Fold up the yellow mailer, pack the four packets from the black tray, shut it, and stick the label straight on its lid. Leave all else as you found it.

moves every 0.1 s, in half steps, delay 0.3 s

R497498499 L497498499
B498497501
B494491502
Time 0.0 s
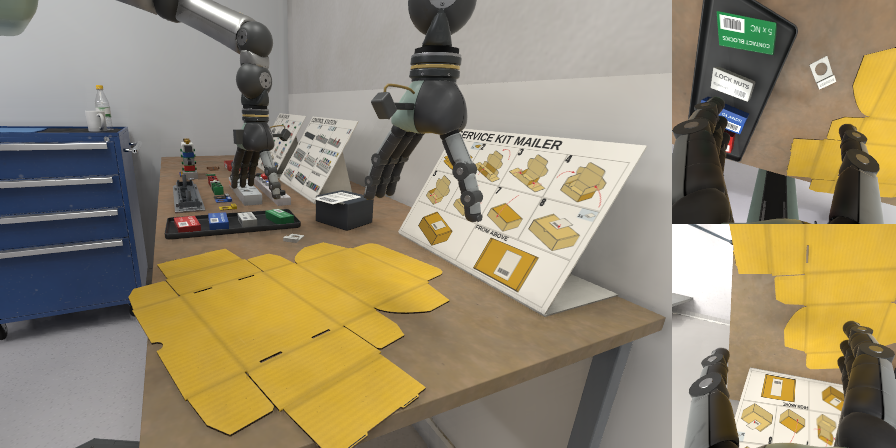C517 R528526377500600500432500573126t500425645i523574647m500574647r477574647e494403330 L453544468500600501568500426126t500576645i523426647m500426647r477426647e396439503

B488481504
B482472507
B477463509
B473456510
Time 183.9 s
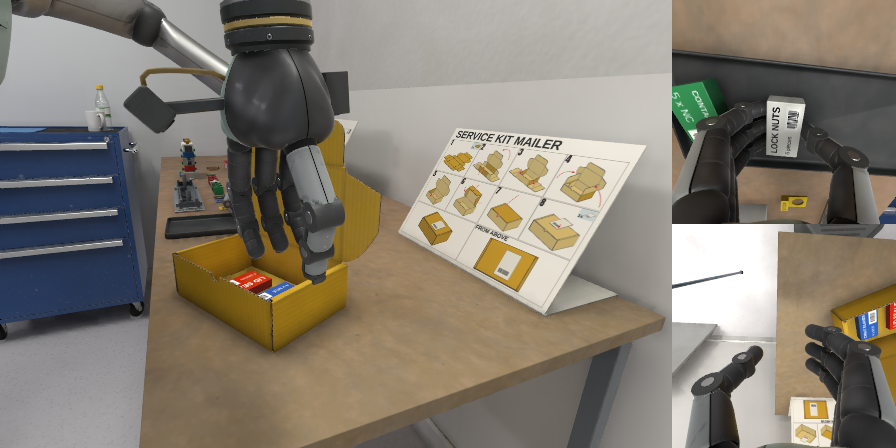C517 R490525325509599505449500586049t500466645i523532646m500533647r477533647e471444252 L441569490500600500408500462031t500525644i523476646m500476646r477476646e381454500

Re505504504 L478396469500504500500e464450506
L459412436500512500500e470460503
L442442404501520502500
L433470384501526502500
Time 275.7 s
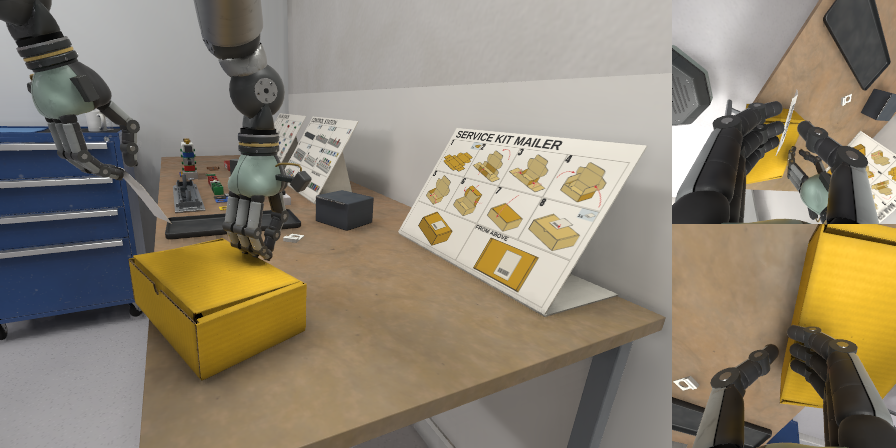C517 R470551394499600501446500416012t500485645i523513647m500515647r477514647e475447325 L413521398520593531550463578014t500525645i523489647m500493644r477488647e335420393

R499480487 L503500498
R507466468499508498500m500501501r500504503 L522502486502500499500
R518462446501514497500m500497499r500499499 L544502468505500497500
R528470432502518499500m500496498r500496497 L560506460506500499500
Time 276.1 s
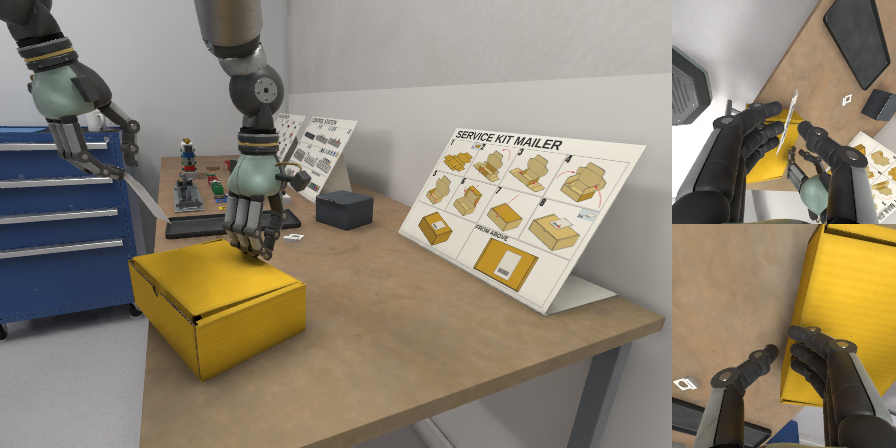C517 R470551393499600500446500416013t500485645i523513647m500516648r477514648e475447325 L413521398520593531550463578014t500525645i523489647m500493644r477488647e335420393

R531478428500520500500r500496497 L564508459506500499500
R530484431498522501500m500498499 L564510462506500499500
R526486435498520501500r500499499 L558510465506500499500e583502485
R517488456500512500500 L557508466505500497500e581502480
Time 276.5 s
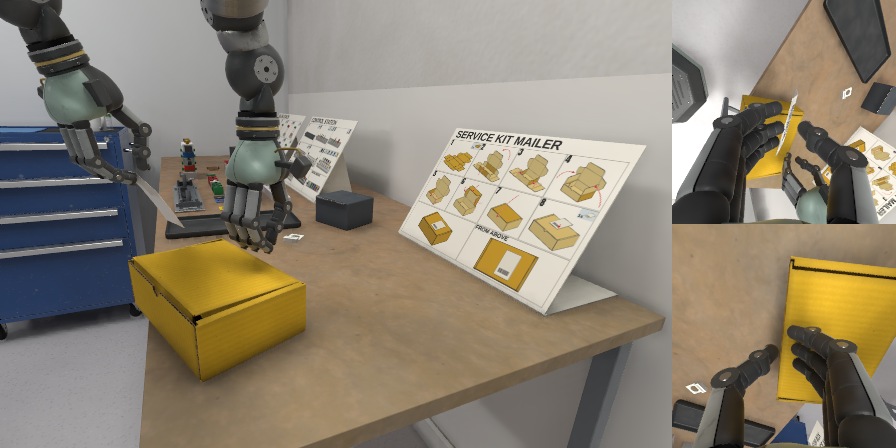C517 R473545384501600500439501421012t500485645i523513647m500515648r477516649e487440318 L421522394521592533550460577014t500525645i523489647m500493644r477488647e346420393

L557508463505502497500
L556514464507502496500
L548518466509500495500
R499500498 L537528468508500493500
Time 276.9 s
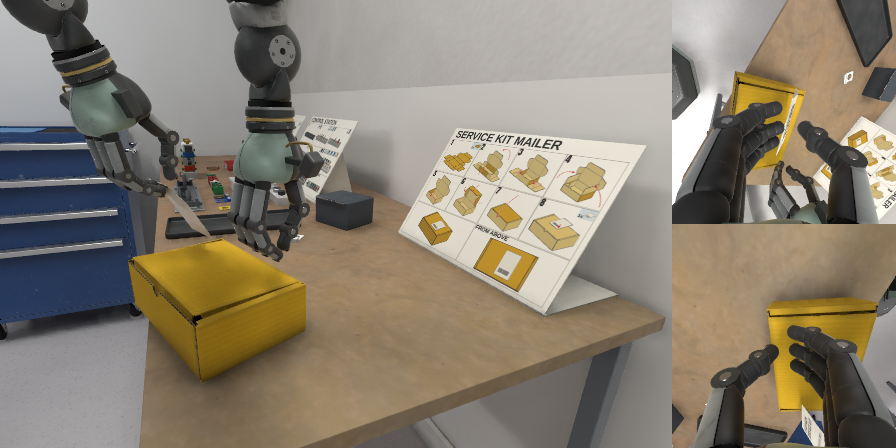C517 R479542372500600500429501430011t500485645i523513647m500514647r477513647e498437308 L435524386522590537549457575014t500525645i523489647m500493644r477488647e364420389

L529534470509500491500
L517540472509500491500
L509540475509500491500
L498538480508500493500e532526487
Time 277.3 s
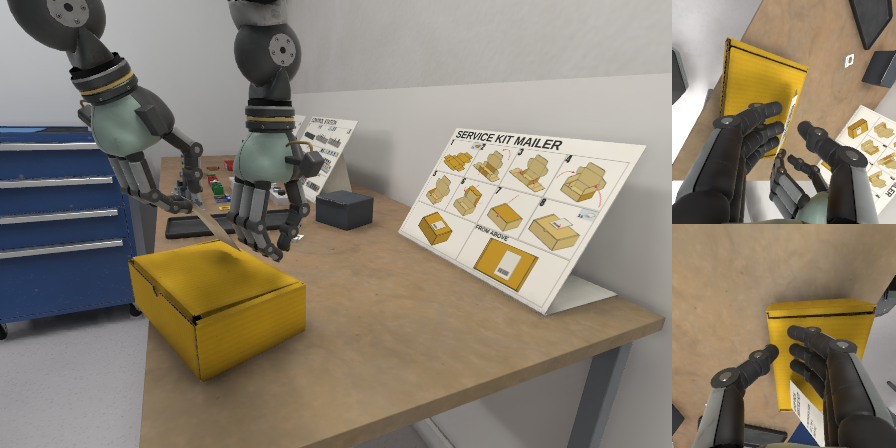C517 R479542371500600500429500430011t500485645i523513647m500514647r477513647e498437308 L446529379526587542548451573014t500525645i523489647m500493644r477488647e379424385

L489536485
L488534486503500496500
L486534487503500496500
L487530489
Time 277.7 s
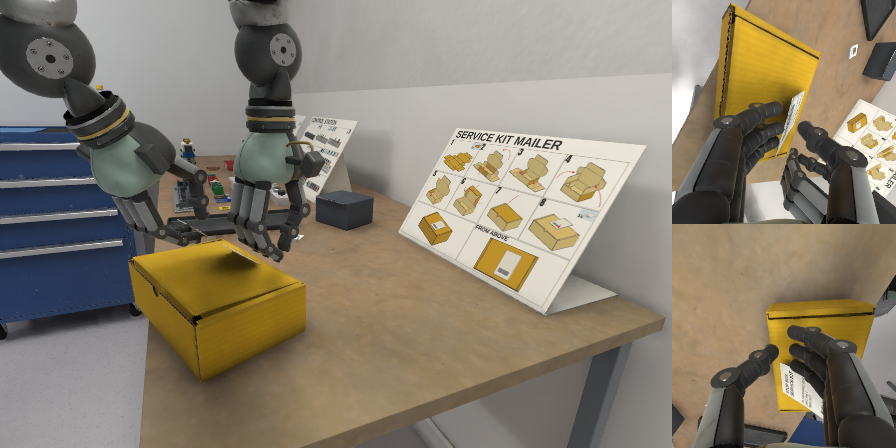C517 R479542371500600500429500430011t500485645i523513647m500514647r477513647e498437308 L449537374531583547545444569014t500525645i523489647m500493644r477488647e387430381

L490526490
L493524492
L492524493
L495516496
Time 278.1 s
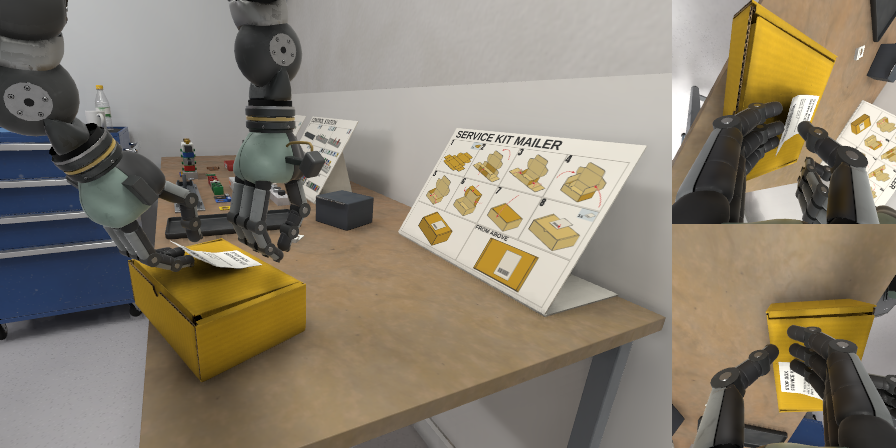C517 R479542371500600500429500430011t500485645i523513647m500514647r477513647e498437308 L446545372532581548544442568014t500525645i523489647m500493644r477488647e390436381

L496506497
Li500498501
Li500497501r500499501
R497500499 Li500495502
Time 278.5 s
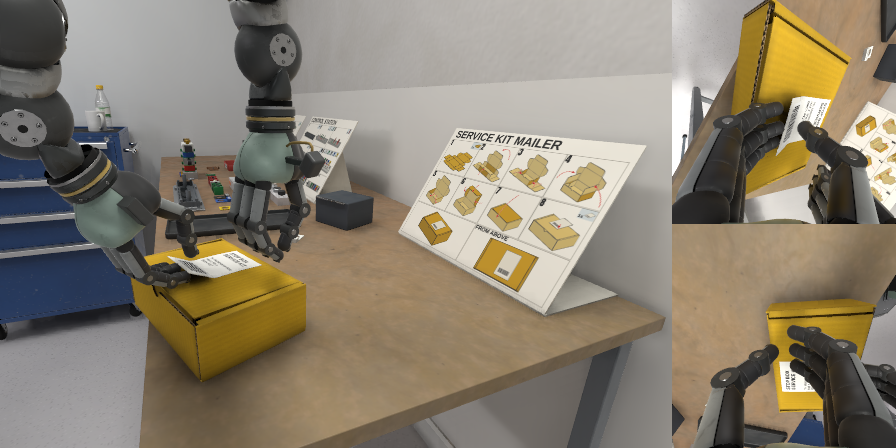C517 R479542371500600500429500430011t500485645i523513647m500514647r477513647e498437308 L445550371532581548544442568014t500525645i523490646m500493644r477489646e392440380

R479502516500502500500 L496498497i500494502r500498502
R454506537 L494498497i500493502
R441510549 L491498496i500493502
R439512550 L488498495
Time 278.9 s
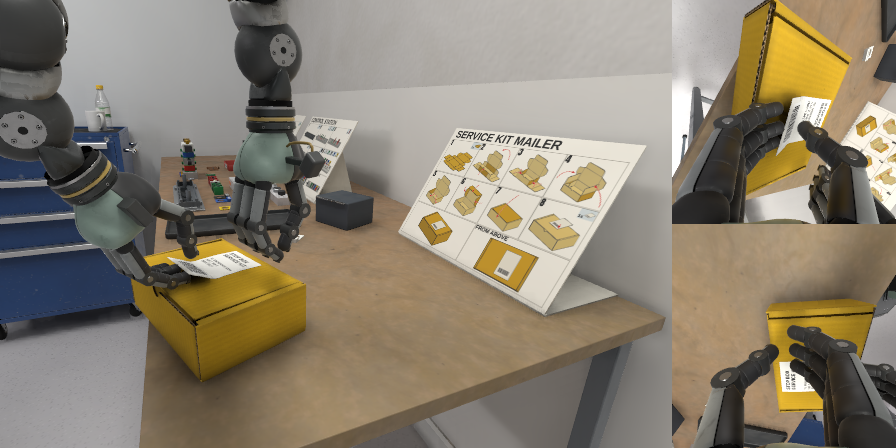C517 R479542371500600500429500430011t500485645i523513647m500514647r477513647e498437308 L445550371532581548544442568014t500525645i523490646m500493644r477489647e392440380

R447518541 L493498495500502500500i500502499r500501499
R458528531 Li500505499
R473532517 Li500506498
R487532505 Li500502499
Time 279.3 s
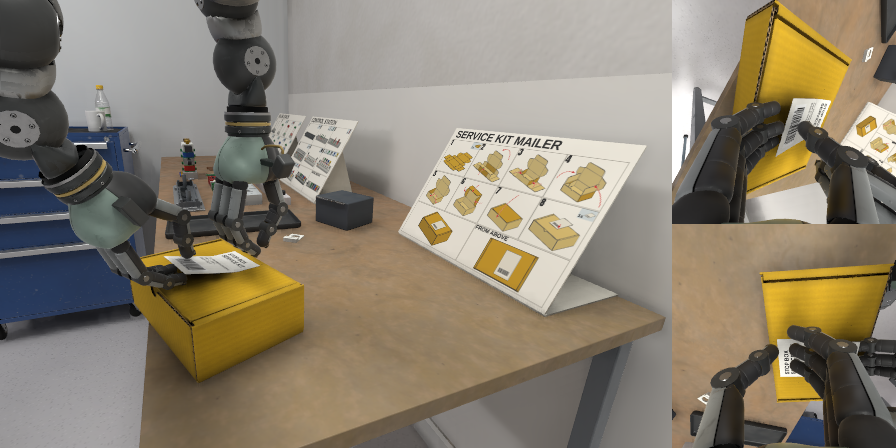C517 R468544381500600500428500430011t500485645i523513647m500514647r477513647e488441317 L444549370532581548544442568014t500525645i523487647m500493644r477488648e391440380

R495528498 L499498498i500499500
R499524498
R499524498 Li500498501
hold
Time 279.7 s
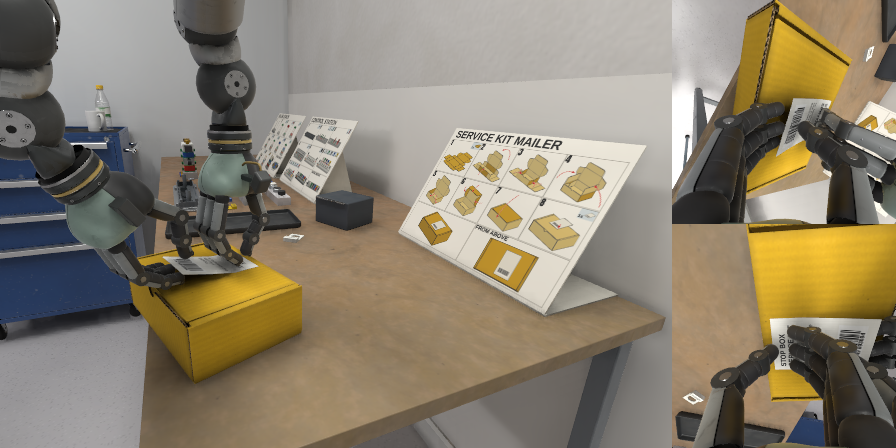C517 R462551386500600499428500430011t500485645i523513647m500513647r477513646e481446322 L444549370532582548545442568014t500525645i523491646m500493644r477489647e391440381

R498522497 Lt500501500
hold
hold
hold
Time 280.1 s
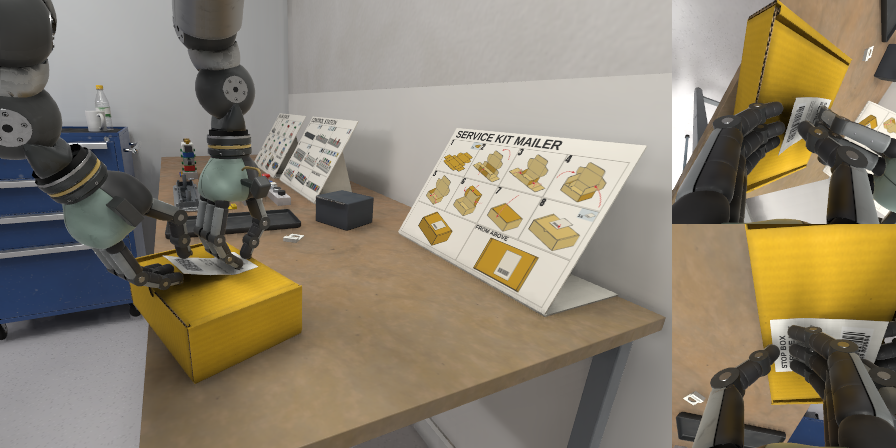C517 R462552386501600501428501431010t500486644i523513646m500514646r477513646e480447322 L443549369533581548545442568014t500525645i523489647m500494643r477489647e391440381

Rt500498501r500500501
hold
hold
Rm500499501r500500501 Lt500505500i500503500m500487503r500505499
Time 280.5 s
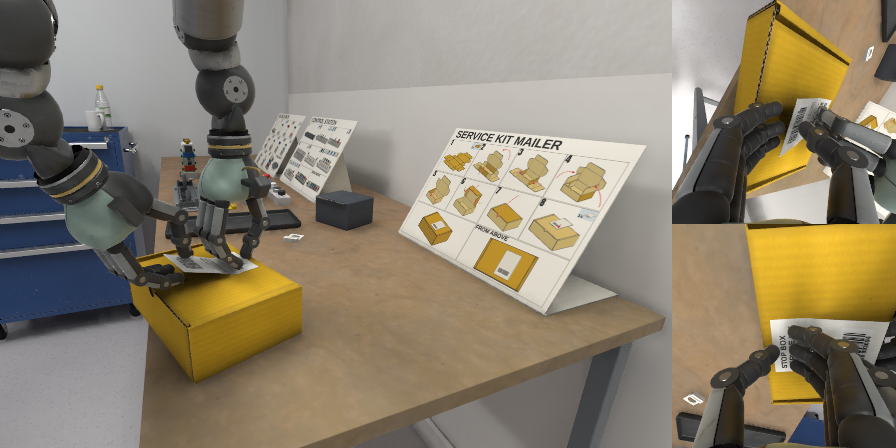C517 R462552386501600500428501431010t500486644i523513646m500514646r477513646e480447322 L444549369533581548545442568015t500526645i523489647m500494644r477489647e391440381

hold
Lm500487503
Rt500498502 Lm500492501r500502499
hold
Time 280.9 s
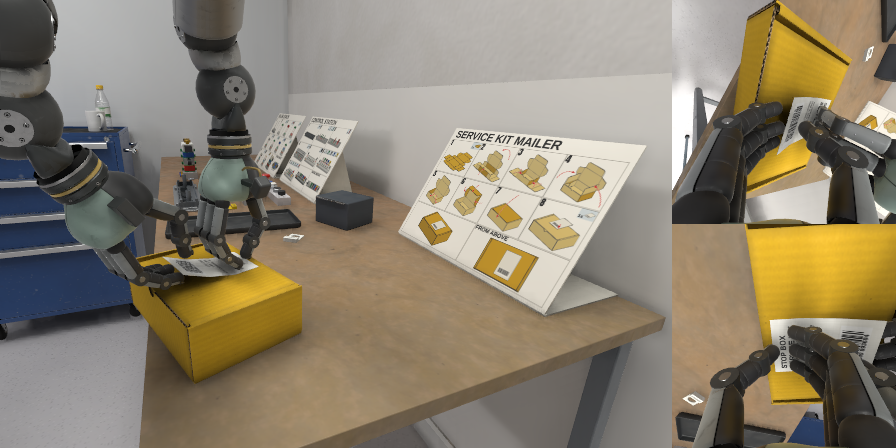C517 R462552386500600500428501431010t500486644i523513646m500513646r477513646e480447322 L444549369533581548545442568017t500527645i523489647m500491644r477490647e391440381

hold
hold
Rt500497502
hold
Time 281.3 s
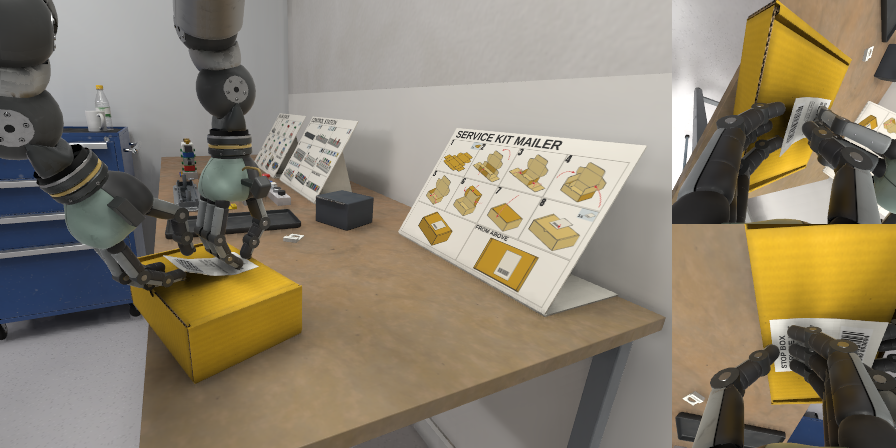C517 R462552386500600500428500431009t500486645i523513647m500513647r477513647e480447322 L444549369533581548545442568035t500531645i523492647m500478647r477494645e391440381

hold
Rm500499500 L495498496496500505500
L492496493491500509500
L491496491490500510500
Rt500496501 L491496491488500511500
R498522497498500501500 L489496492488500511500
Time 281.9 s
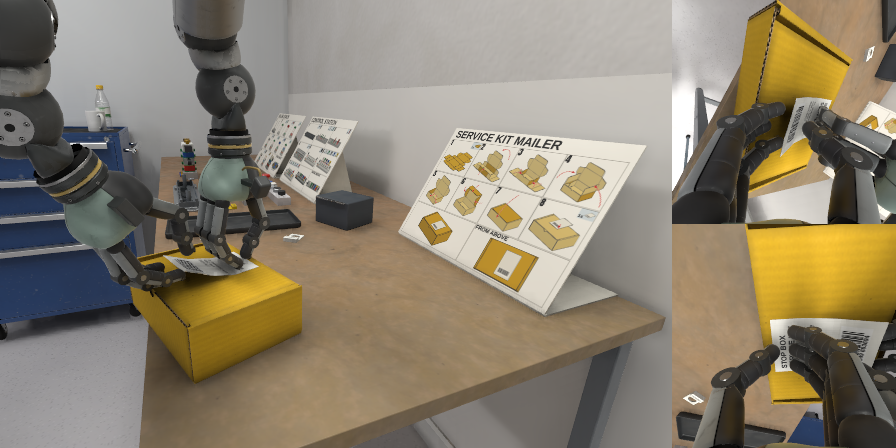C517 R462552386500600501428501431009t500486645i523513647m500513647r477513647e480447322 L443549369531582547546443569036t500531645i523492647m500477647r477494645e391439381

Rt500496502 L492496493490500510500
R498522497t500496502 L495498496495500507500
hold
L500500500
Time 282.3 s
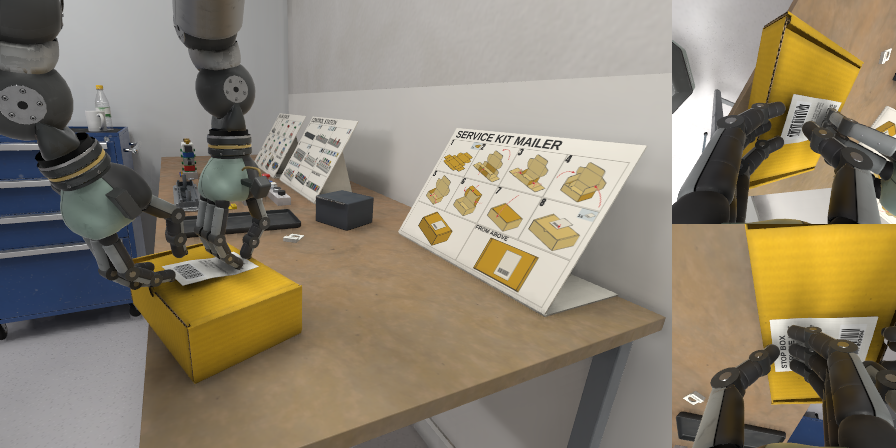C517 R462552386500600501428501431009t500486645i523513647m500513647r477513647e481447322 L441548367524588540550453573036t500531645i523492647m500477647r477494645e388438383

hold
Rr500501500 L495496503t500493500i500486500r500483501
L473480513t500497500i500482500m500497500r500481501e475474512
R495518496t500495502 L450460526t500501500i500481500m500493500r500480501
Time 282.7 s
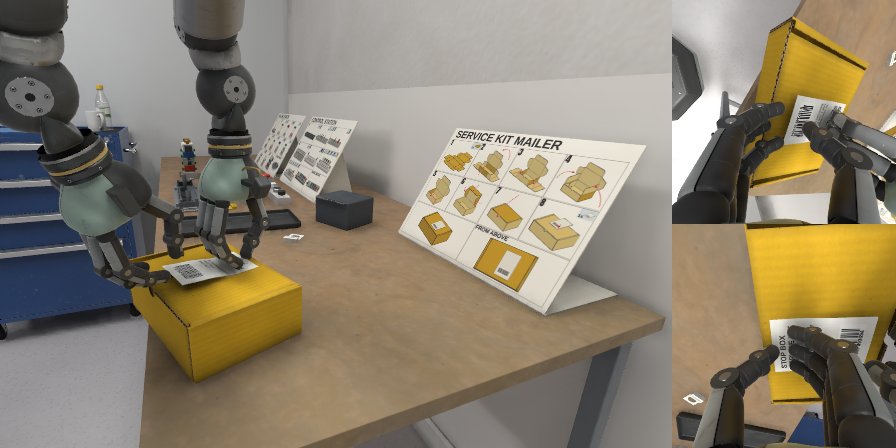C517 R462552386500600501428501431009t500486645i523513646m500513647r477513647e481447322 L440548366522590538551456574036t500531645i523492647m500477647r477494645e388437383

R489502492498502501500r500501501 L439448539498502501500t500507500i500484500m500490500r500484501
R481486486498504501500t500495503 L438448549495504503500t500510500i500487500m500489500r500486500
R471486477500504500500 L444450563491508505500t500512500i500488500m500488500r500487500
R470496471t500501500m500501500r500499500 L448452575490512506500t500512500i500489500m500489500r500488500
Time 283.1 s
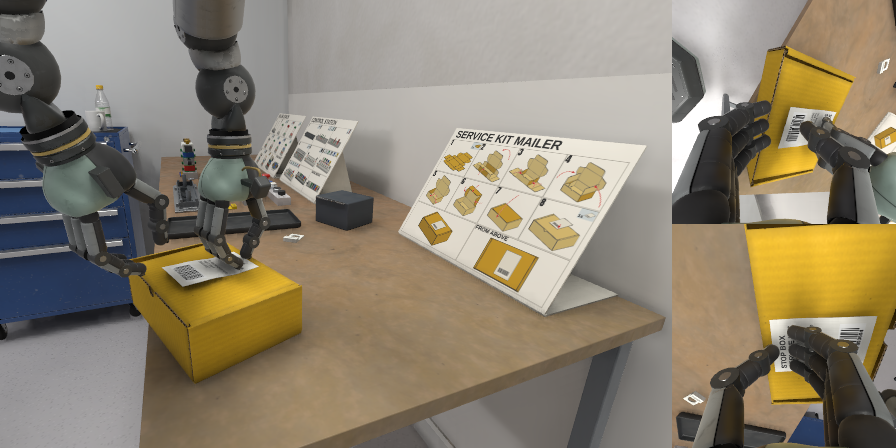C517 R462552386500600500428501431010t500485645i523513647m500513647r477513646e480447322 L433542370522590538552456574038t500529645i523475647m500473647r477475647e382432385

R480516477t500504498r500499499e498504501 L450454583488514507500i500492500
R492526491e490512506 L454456585486516508500
R500522496e491516505 L458456588486516508500e393504505
Rt500502499 L459456591488514507500e409510501
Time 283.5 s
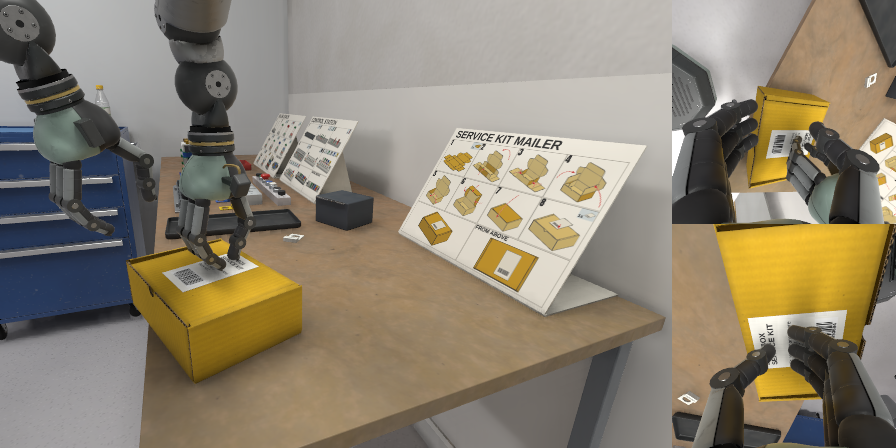C517 R456551382501600500426501433014t500481647i523513647m500513647r477514647e483446321 L421532386520593531558463572063t500541645i523460647m500460647r477460647e357424393

Rt500502500 L457460591488514507500
Rt500501500i500499500m500499500 L460460584488514507500
Rt500505498i500497499m500497499r500498499 L477474549494510506500
Rt500510496i500494498m500494498r500495498 L494490515
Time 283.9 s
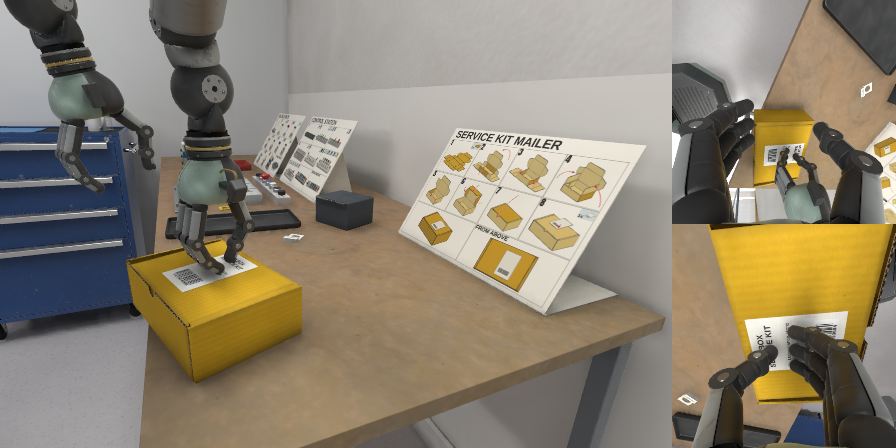C517 R456552382502600501426502433012t500484644i523513647m500513647r477513646e482446321 L411523405518597519568474569068t500544645i523458647m500458647r477457647e332423394

Rt500514494i500492497m500492497r500493497 L502498499501500502500
R499514494t500514495i500493498m500493498r500493498
R500494496t500508497
R496476493t500491505i500508504m500507504r500508504
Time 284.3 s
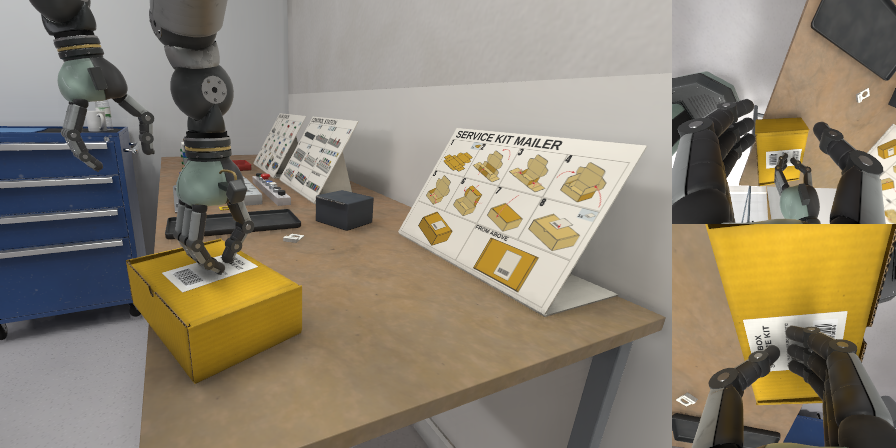C517 R456552382501600501426501433004t500488642i523510645m500510645r477510645e482446321 L406518414516598514572479566069t500544645i523458647m500458647r477457647e326422393

R482472480i500509503m500505502r500508503
R469484465i500507502
R470502466
R481514478
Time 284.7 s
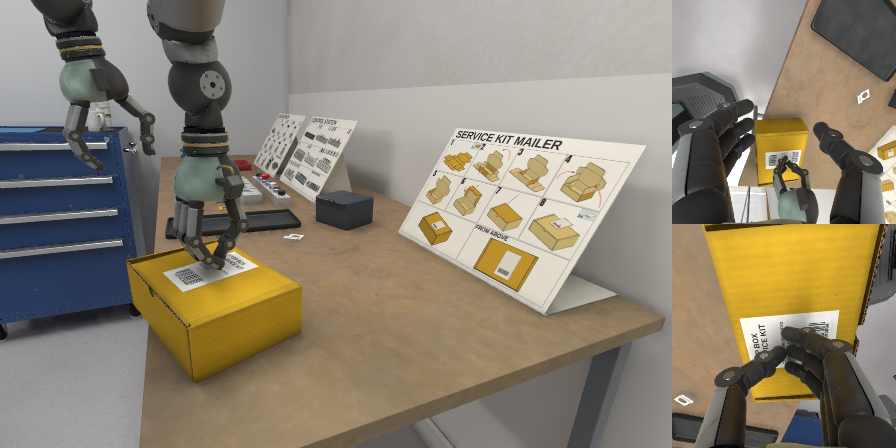C517 R455550381501600500426500433001t500492642i523509646m500511646r477509645e483445321 L406519415515598514572479566069t500544645i523458647m500458647r477457647e326422393

R491526489t500499500
R497528495
R501518497
hold
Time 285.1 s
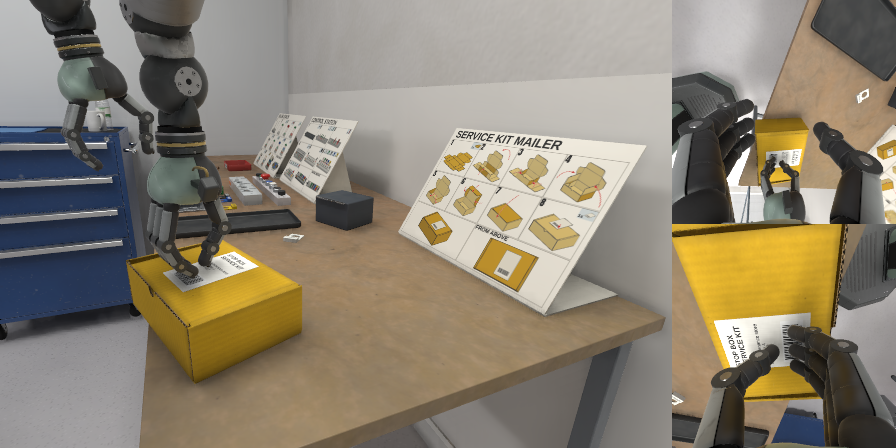C517 R449551375501600500426501433010t500485645i523513647m500513647r477513646e484445320 L406518414516598514572479566069t500544645i523458647m500458647r477457647e326422392

R500516496
hold
Rt500498502
Rt500497502r500500501
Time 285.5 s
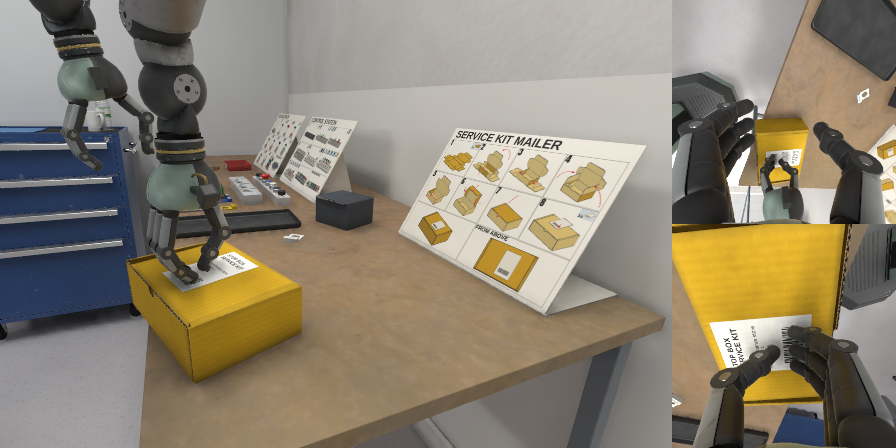C517 R449552375501600501426501433009t500486644i523513646m500513646r477513646e484446320 L406518414516598514572479566069t500544645i523458647m500458647r477457647e326422393

Rm500500501
Ri500500501
hold
Rt500496503
hold
hold
Ri500501500m500501500
Rt500495502
Rr500501500 L502500499
Rt500494502
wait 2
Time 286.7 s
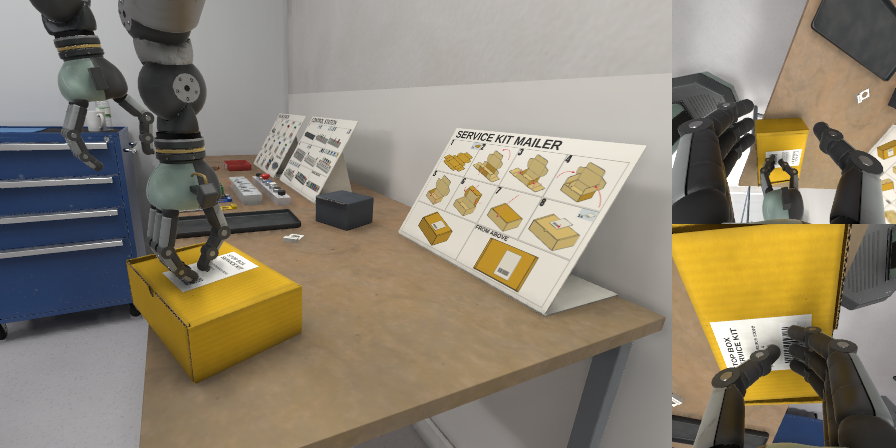C517 R449552375501600501426502433008t500487644i523513647m500513647r477513647e484446320 L406518414515598514572479566069t500544645i523458647m500458647r477457647e326422393

R497492495t500492503i500502500m500502500r500503501
R491468491500500500500t500487502i500507500m500507500r500507500
R475456480511500487500t500488501i500509500m500509500r500509500
R457460460526500472500t500491499i500510500m500510500r500510500
R441472448534500463500t500493498i500511500m500511500r500511500e449460524
R442490450536500462500t500492499i500511500m500511500r500511500e406456541
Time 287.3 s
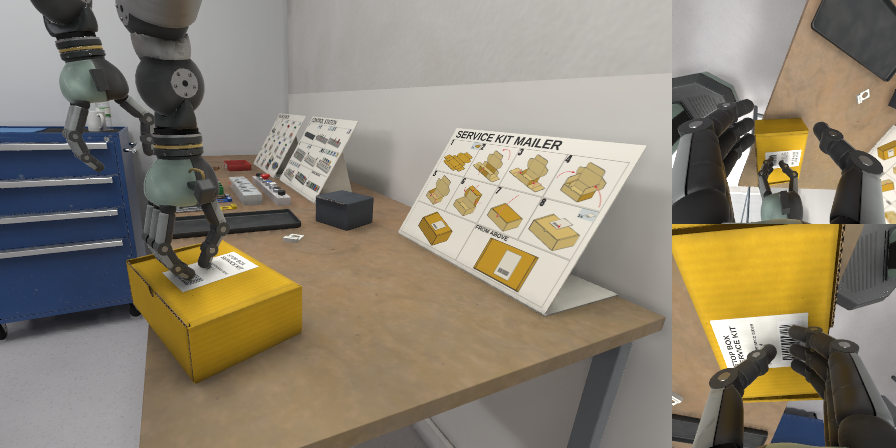C517 R448549375501600501426501433017t500480646i523515647m500515646r477516647e484444320 L406519415515598514572479566069t500544645i523458647m500458647r477457647e326422393

R463522466532500466500t500491499i500511500m500511500r500511500e396490544
R485548485525500475500 L502500499
R505550502516500484500
R518534511510500490500e483540510
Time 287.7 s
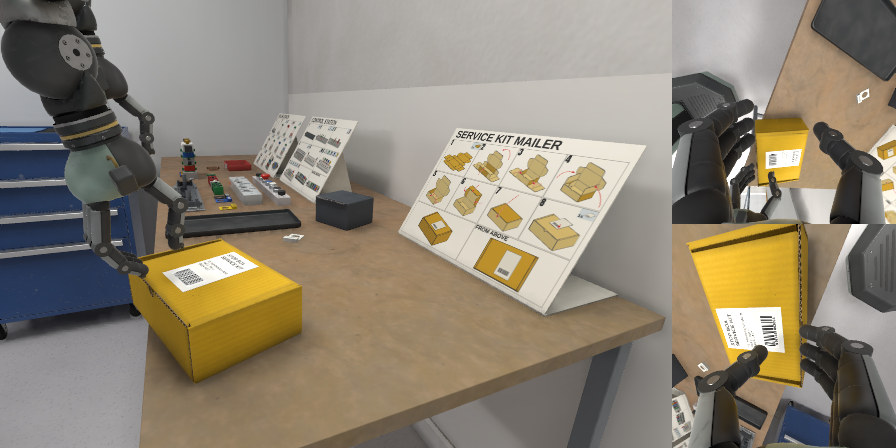C517 R438544367525594523431534437039t500470645i523528647m500528647r477528647e473436325 L406518414515598514572479566069t500544645i523458647m500458647r477457647e326422392

R525516516506500494500e507528501
R527504519e514508497
R526500522e518500495
R527498524
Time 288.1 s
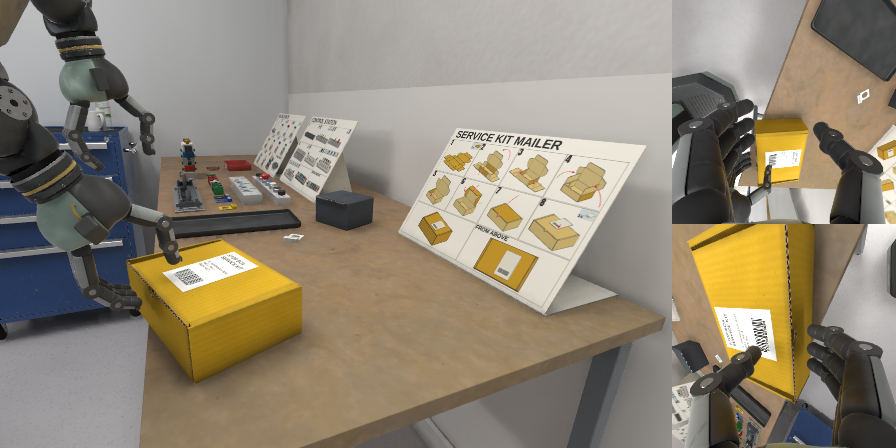C517 R438553367539585535437552442053t500464645i523535647m500535646r477535647e462442330 L406518414515598514572479566069t500544645i523458647m500458647r477457647e327422393

R529500523
R530498525
R529498523
R529498523
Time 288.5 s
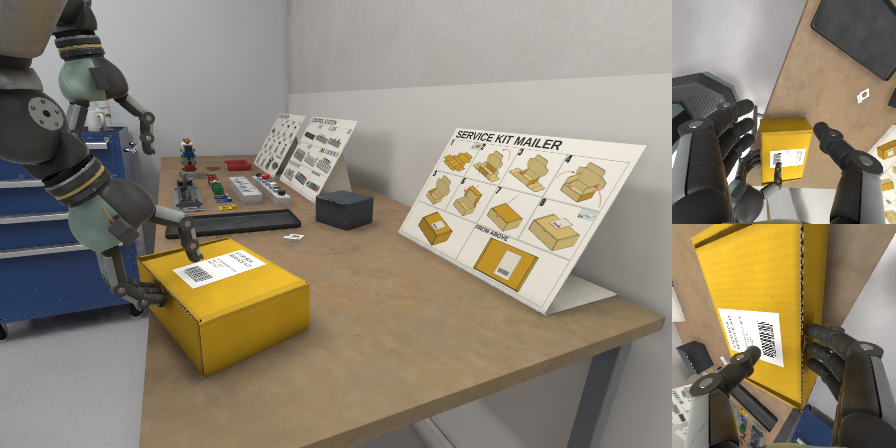C517 R443553372539585535437553443054t500464645i523535647m500535647r477535647e465443329 L406518414516598514572479566069t500544645i523458647m500458647r477457647e326422393

R527498524
R526498522
R518500511
hold
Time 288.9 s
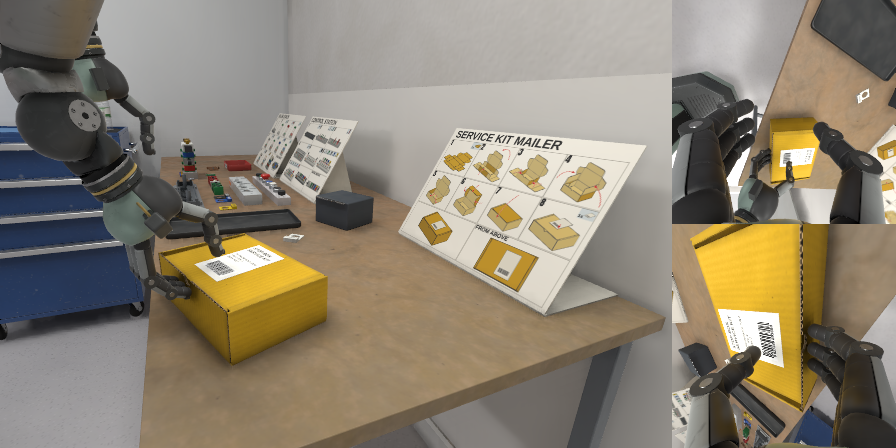C517 R450553377539585535437553443054t500464645i523535647m500535647r477535647e469443327 L406518414515598514572479566069t500544645i523458647m500458647r477457647e326422393

hold
hold
hold
hold
